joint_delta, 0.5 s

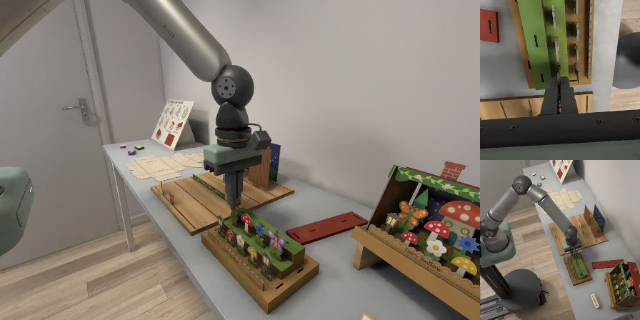R joints 4 42 -32 104 31 44 37, 494 -245 95, 0 0 -100, -100 0 0, 2. Torso joints 554. Base. Camera 251 -586 315, 58 76 -30, 80 -61 -1

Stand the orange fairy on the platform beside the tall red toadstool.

R506514509501510485498498 B500500500
